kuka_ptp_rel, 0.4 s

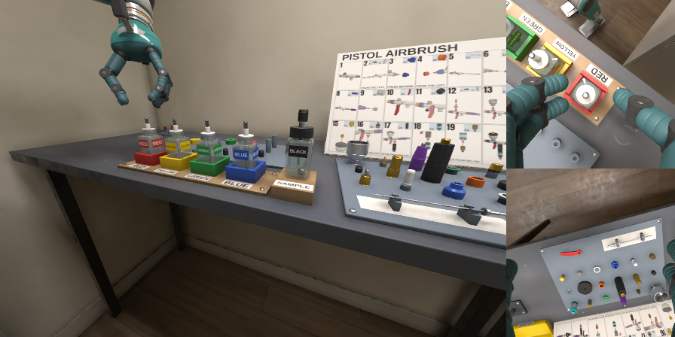R joints 147 71 -74 120 129 -98 -5, 352 -119 259, 0 0 -100, 0 100 0, 126, tips 0 -75 146, 12 74 147, -12 74 147. L joints 132 117 -101 102 -54 104 151, 342 444 139, -30 -32 -90, -73 68 0, 39, tips 0 29 145, 12 -27 146, -12 -27 147. Torso joints 360. Base. Head 34 20. Camera 169 52 122, 77 53 -35, 56 -83 0

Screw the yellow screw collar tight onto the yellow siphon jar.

L: PTP_REL {A1 2.16, A2 7.73, A3 7.59, A4 19.78, A5 -16.57, A6 -5.48, A7 -0.63}
L: GRIP(38.8)
